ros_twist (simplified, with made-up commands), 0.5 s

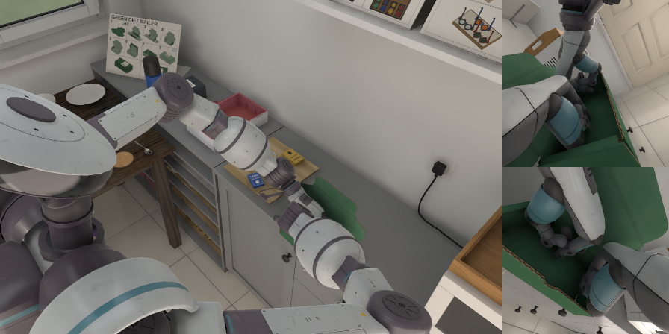R 683 -97 834, 0 -37 -93, 100 -4 1, 0, tips 30 55 100, 26 58 153, 8 55 93. L 707 1 818, 5 -33 -94, -14 93 -33, 0, tips 30 -54 100, 26 -61 154, 9 -55 93. Base. Camera 6 -515 1958, 46 56 -69, 76 -64 -1

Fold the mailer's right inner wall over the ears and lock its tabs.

right_twist: {linear: {x: -0.002, y: -0.008, z: 0.005}, angular: {x: 0.00, y: 0.00, z: 0.00}}
right_gripper: {position: 0.000}
right_thumb: {thumb_x: 0.000, thumb_y: 0.000, thumb_z: 0.000}
right_index: {index_x: 0.000, index_y: 0.004, index_z: 0.002}
right_middle: {middle_x: 0.000, middle_y: 0.000, middle_z: 0.000}
left_twist: {linear: {x: 0.000, y: 0.000, z: 0.000}, angular: {x: 0.00, y: 0.00, z: 0.00}}
left_gripper: {position: 0.000}
left_thumb: {thumb_x: 0.000, thumb_y: 0.000, thumb_z: 0.000}
left_index: {index_x: 0.001, index_y: 0.002, index_z: -0.002}
left_middle: {middle_x: 0.000, middle_y: 0.000, middle_z: 0.000}
cmd_vel: {linear: {x: 0.000, y: 0.000}, angular: {z: 0.000}}
